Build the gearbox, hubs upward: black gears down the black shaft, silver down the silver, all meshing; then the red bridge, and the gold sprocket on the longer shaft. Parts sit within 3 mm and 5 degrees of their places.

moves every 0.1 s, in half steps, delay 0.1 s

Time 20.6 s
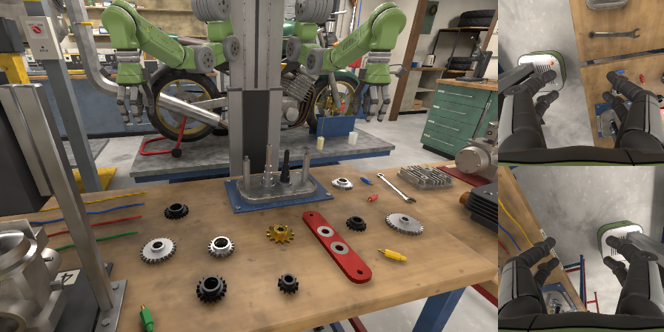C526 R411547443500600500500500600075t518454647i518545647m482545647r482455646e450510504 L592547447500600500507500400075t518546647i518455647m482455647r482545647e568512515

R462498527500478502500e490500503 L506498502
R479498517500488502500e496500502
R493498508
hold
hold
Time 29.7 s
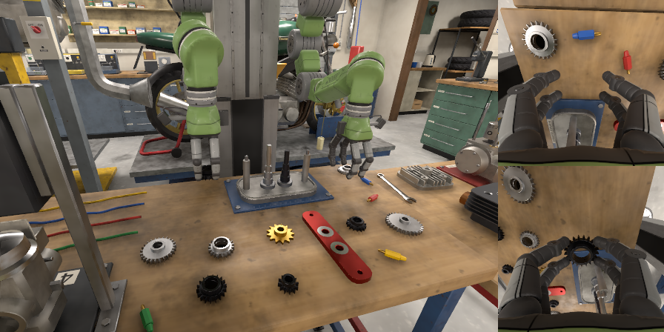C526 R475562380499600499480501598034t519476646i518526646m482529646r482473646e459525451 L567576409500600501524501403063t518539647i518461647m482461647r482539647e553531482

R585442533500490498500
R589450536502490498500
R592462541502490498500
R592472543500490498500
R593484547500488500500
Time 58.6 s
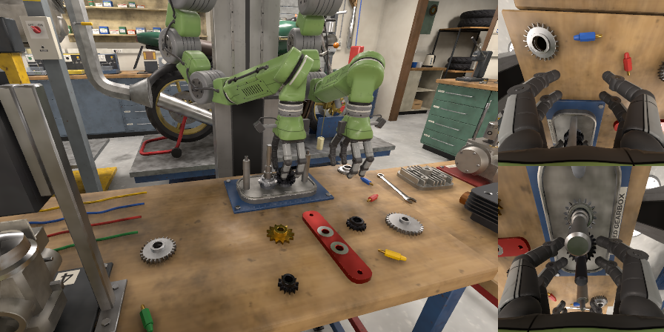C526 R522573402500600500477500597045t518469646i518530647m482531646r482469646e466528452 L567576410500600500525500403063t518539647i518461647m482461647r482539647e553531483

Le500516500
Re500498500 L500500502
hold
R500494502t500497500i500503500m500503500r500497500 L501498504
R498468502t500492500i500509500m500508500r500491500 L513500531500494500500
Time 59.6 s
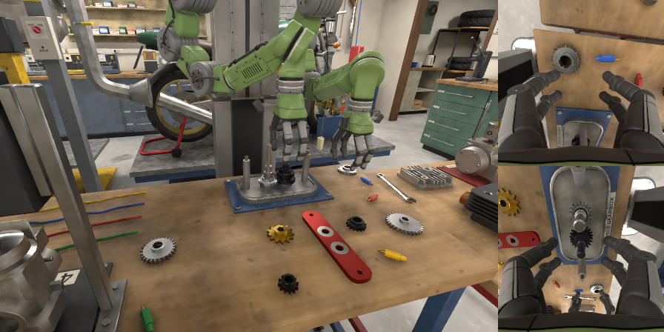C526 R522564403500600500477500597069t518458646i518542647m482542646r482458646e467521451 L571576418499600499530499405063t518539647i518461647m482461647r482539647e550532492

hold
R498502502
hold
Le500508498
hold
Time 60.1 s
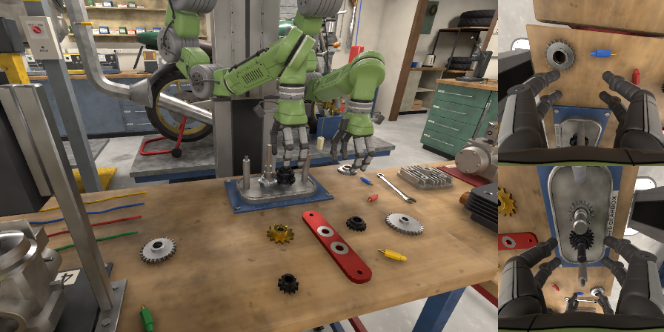C526 R522564402500600500477500597069t518458646i518542646m482542646r482457646e467523451 L571576418500600500530500405063t518539647i518461647m482461647r482539647e551532490

hold
hold
hold
hold
hold
hold
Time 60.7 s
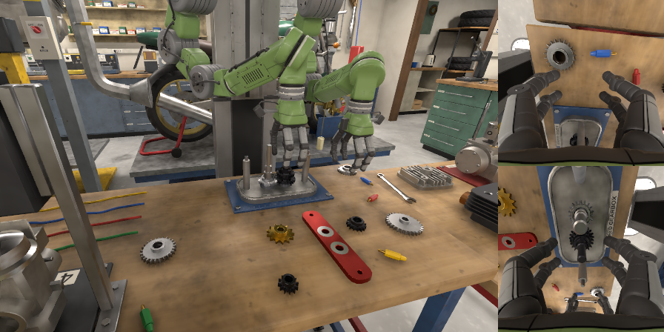C526 R522565402500600500477500597069t518458646i518542646m482542646r482457646e467523451 L571576418500600500530500405063t518539647i518461647m482461647r482539647e551533489

hold
R498486500r500501500 L499500492500498500500
R496470499r500499500 L502500480500494500500
R491450494 L504498466500490500500
R480436486 L506498456498488498500
R459446468 L505498460498490498500
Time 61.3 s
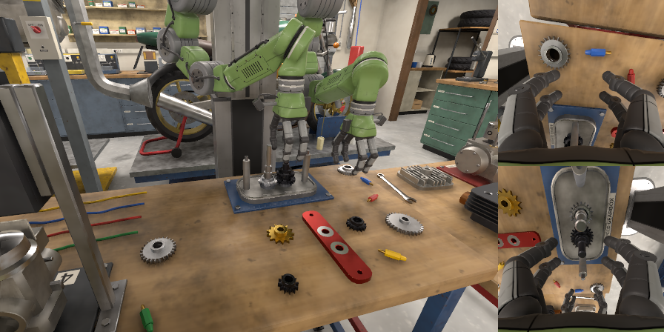C526 R522560402500600500477500597069t518458646i518542646m482542646r482457646e467520451 L571576415499600500533500406063t518539647i518461647m482461647r482539647e552533485

R440466451 L503500474500494500500
R425486440500502500500e490490488 L500500490
R420500435e491500484
R420514435e491506480
R420524435e494512479 Le500500500
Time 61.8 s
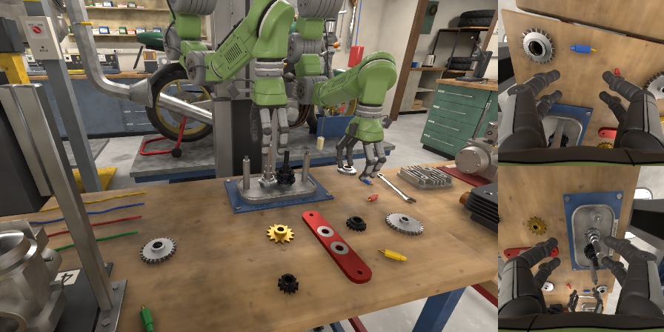C526 R506551388501600500478500597069t518458646i518542646m482542646r482457646e465514448 L573576407500600500539500408063t518539647i518461647m482461647r482539647e554534479

R422530435
R422532435498502502500
R422532437
R424532438
R424534438500502500500 L500498502
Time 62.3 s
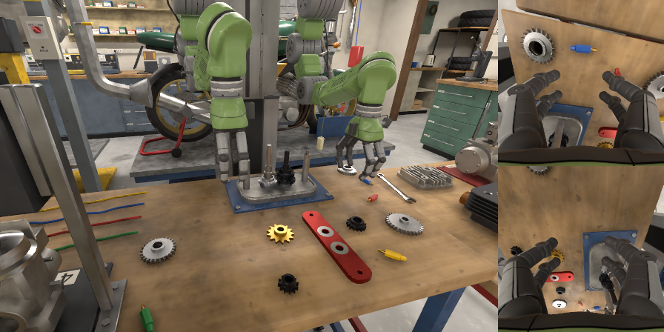C526 R485559370501600500478500598069t518458646i518542646m482542646r482457646e463517441 L573576407500600500539500408063t518539647i518461647m482461647r482539647e554534479

R422534435
R424534436498502502500
R424532436e482498452
R429530441
R436528446
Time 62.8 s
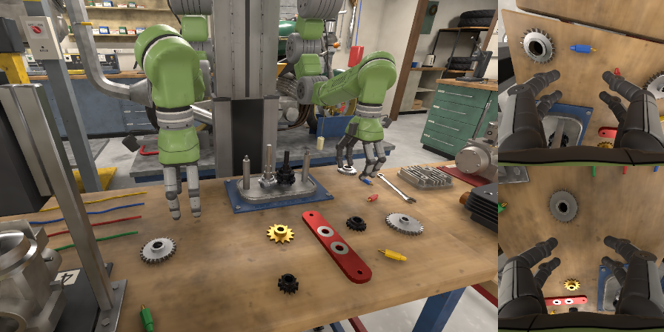C526 R464568353500600501480499598069t518458646i518542646m482542646r482457646e459519428 L573576407500600500539500408063t518539647i518461647m482461647r482539647e554534479

R454524461
R472520475
R490518490
R498514498
R502510502
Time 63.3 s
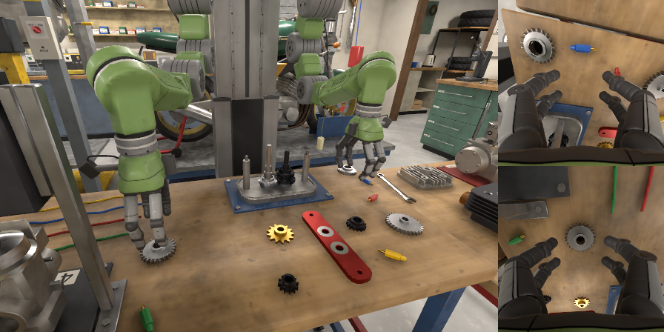C526 R453575343500600500480500598069t518458646i518542646m482542646r482457646e456519420 L572576407500600500539500408063t518539647i518461647m482461647r482539647e554534479

R502506502
hold
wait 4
R502498502
hold
hold
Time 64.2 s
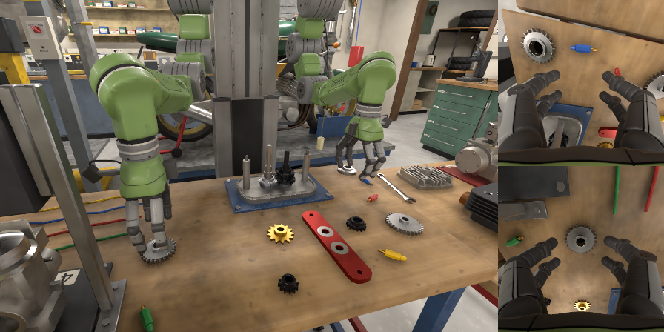C526 R454576343500600500480500598069t518458646i518542646m482542646r482457646e456520420 L573576407500600500539500408063t518539647i518461647m482461647r482539647e554534479

hold
B496502500
B485507500
B471514500
B460519501
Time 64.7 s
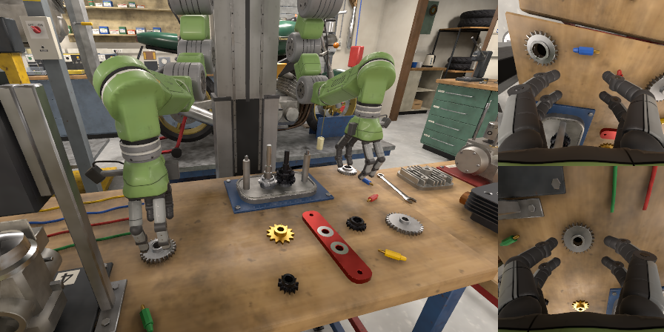C526 R454578346500600501480499598069t518458646i518542646m482542646r482457646e456520423 L573577410500600501539501408063t518539647i518461647m482461647r482539647e554534482

B457521501
B463518501
B477511500
hold
hold
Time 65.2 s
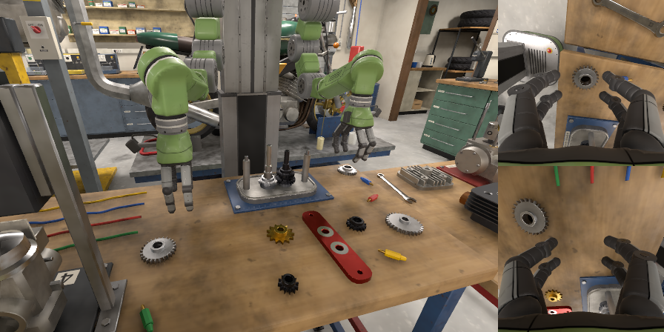C526 R460574369500600499479501598069t518458646i518542646m482542646r482457646e461520443 L578575434500600499539499408063t518539647i518461647m482461647r482539647e559534503

hold
hold
hold
hold
hold
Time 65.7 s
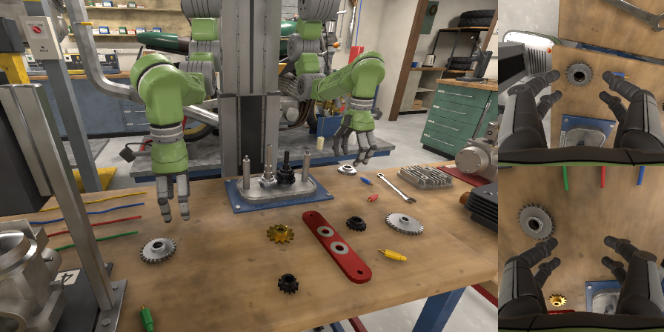C526 R458577365500600500479500598069t518458646i518542646m482542646r482457646e460520443 L577576429500600500539500408063t518539647i518461647m482461647r482539647e559534502

hold
L499502494
hold
L500504502
L501514506
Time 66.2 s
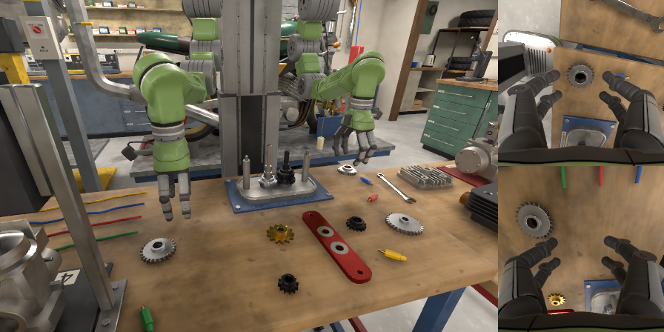C526 R459577366500600500479500598069t518458646i518542646m482542646r482457646e461520443 L577576430500600500539500408063t518539647i518461647m482461647r482539647e559534502

L503528507500498500500
L503544505
L502548500
L500538500
L500522502
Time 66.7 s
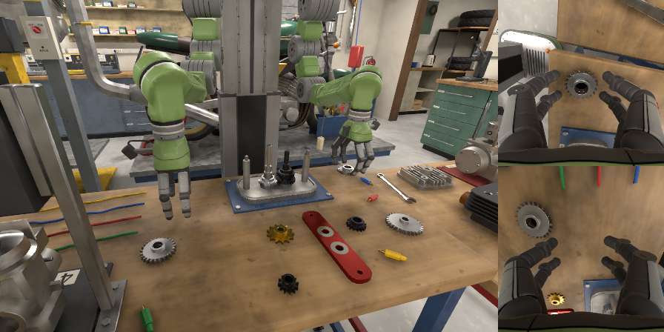C526 R459576366500600500479500598069t518458646i518542646m482542646r482457646e461520443 L578586430500600501540501408063t518539647i518461647m482461647r482539647e559537503

L500508502
hold
hold
hold
Lt500496500i500505500m500505500r500496500
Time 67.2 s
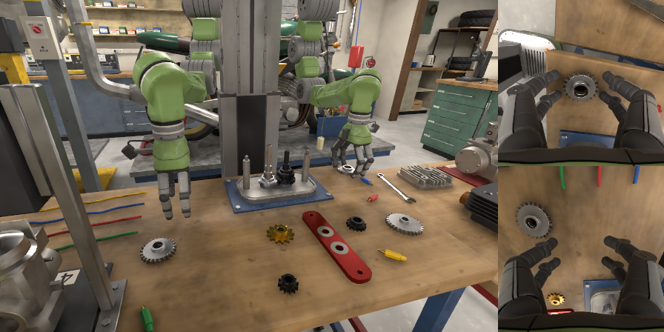C526 R459576366500600500479500598069t518458646i518542646m482542646r482457646e461520443 L578587430500600500539500408063t518539647i518460646m482460646r482539646e558538503

Lt500490500i500510500m500510500r500490500
Lt500488500i500512500m500512500r500488500
Lt500488500i500512500m500512500r500488500
Lt500488500i500512500m500512500r500488500
Lt500501500i500512500m500499500r500501500
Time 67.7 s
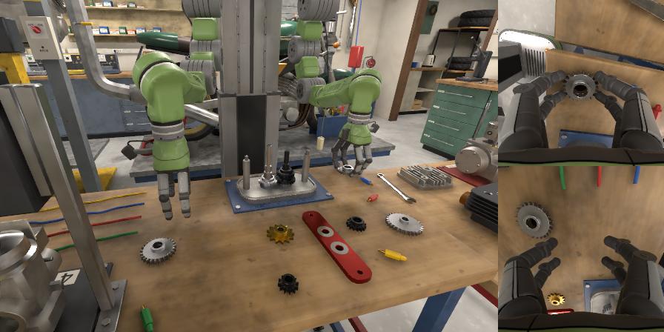C526 R458576366500600500479500598069t518458646i518542646m482542646r482457646e461520443 L578587430500600500540500408043t518528647i518469647m482467647r482532647e558538503

Lt500497499i500504499m500507499r500495499
Lt500491496i500511496m500515496r500487496
Lt500485495i500518494m500522494r500478494
Li500519494r500478494
hold
Lr500480495
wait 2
L499492504
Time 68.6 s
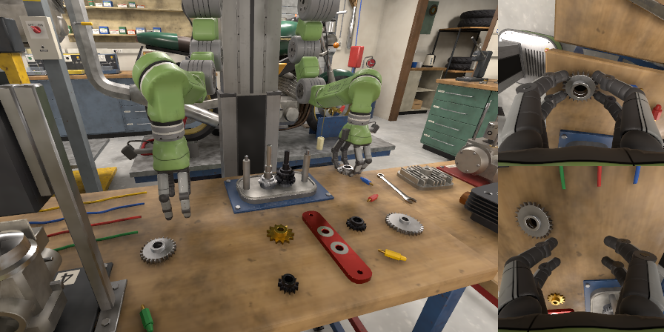C526 R459576366500600500479500598069t518458646i518542646m482542646r482457646e461520443 L578587430500600500540500408034t519524646i518474646m482469646r482530646e558538503

L494474501
L477448490
L458430482500504500500
L438426475500506500500
L423430466500506500500
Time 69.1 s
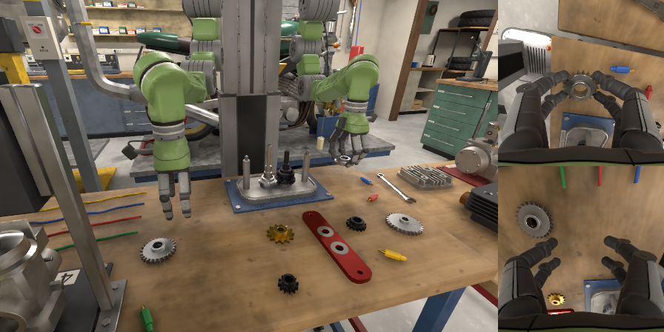C526 R459576366500600500479500598069t518458646i518542646m482542646r482457646e461520443 L572576427500600500538500407034t519524646i518474646m482469646r482530646e559535501

L417434463500506500500
L415436462500506502500
L415440462500506502500
L415444462500508502500
L409452461500508502500
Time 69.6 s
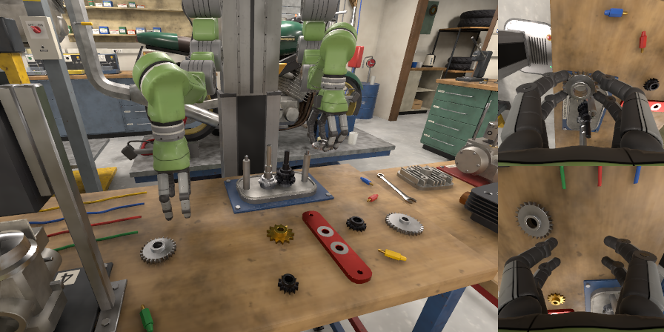C526 R459576366500600500479500598069t518458646i518542646m482542646r482457646e461520443 L549560417501600500533500405034t519524646i518474646m482469646r482530646e556525490

L406462459500508502500
L404470458500508500500
L404474458500506502500
L408478459498506502500
L417482463498506502500
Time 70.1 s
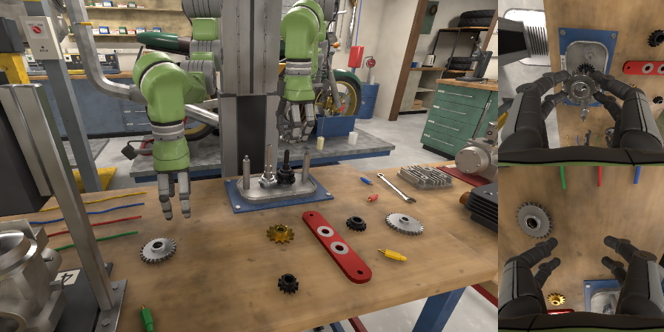C526 R459576366500600500479500598069t518458646i518542646m482542646r482457646e461520443 L524551405501600501526501404034t519524646i518474646m482469646r482530646e547516475

L438490473498506502500
L462498483
L485504493
L498504502
L504504503
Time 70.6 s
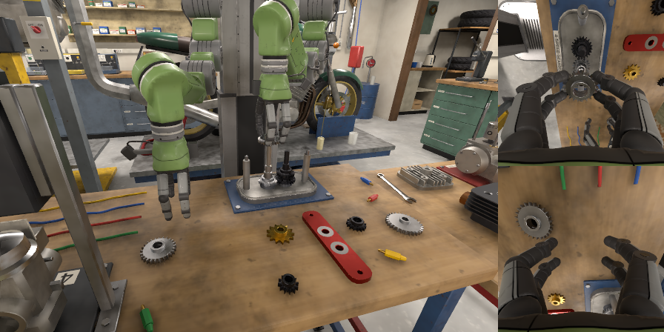C526 R458577366500600500479500598069t518458646i518542646m482542646r482457646e461520443 L511550400501600500523500403034t519524646i518474646m482469646r482530646e540514466

hold
hold
hold
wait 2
L503498505
hold
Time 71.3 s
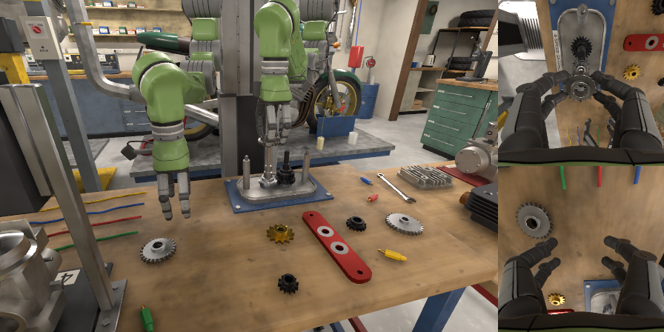C526 R458576366500600500479500598069t518458646i518542646m482542646r482457646e461520443 L511551400500600500523500403034t519524646i518474646m482469646r482530646e540515466

hold
hold
L502510502
L500524502500502500500
L500544502e502522502
L500558502e504522509
